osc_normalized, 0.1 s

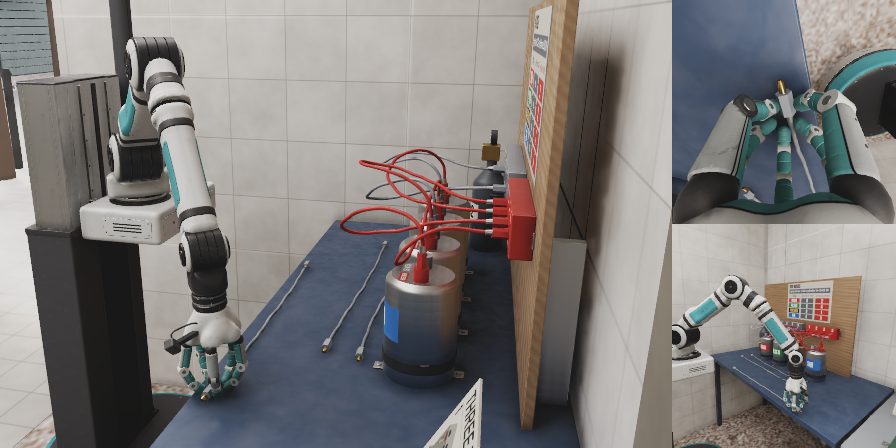R 431 -424 16, 5 0 -100, -32 95 -2, 26, tips 0 -21 148, 28 -7 147, 12 17 147, -12 16 147, -17 -5 147. Base. Camera 867 -1380 635, -21 93 -29, 97 23 0

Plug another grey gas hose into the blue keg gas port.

[0.000, 0.000, 0.000, 0.000, 0.000, 0.000, 0.91, 0.000, 0.011, 0.001, 0.000, 0.000, 0.000, -0.003, -0.007, 0.001, 0.005, -0.007, 0.001, 0.007, 0.004, 0.001, 0.000, 0.000, 0.000]
